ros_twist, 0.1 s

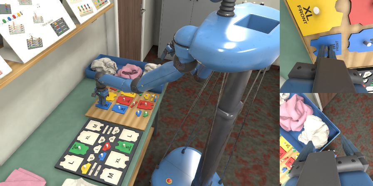R 517 -308 227, 41 -9 -91, -21 -98 0, 94. L 647 273 31, 0 0 -100, -100 -5 0, 14. Base. Camera -355 1058 1105, 51 -60 -62, -75 -66 2

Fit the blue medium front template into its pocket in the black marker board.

right_twist: {linear: {x: 0.000, y: 0.000, z: 0.000}, angular: {x: 0.00, y: 0.00, z: 0.00}}
right_gripper: {position: 0.094}
left_twist: {linear: {x: 0.000, y: 0.000, z: 0.000}, angular: {x: 0.00, y: 0.00, z: 0.00}}
left_gripper: {position: 0.000}
cmd_vel: {linear: {x: 0.000, y: 0.000}, angular: {z: 0.00}}
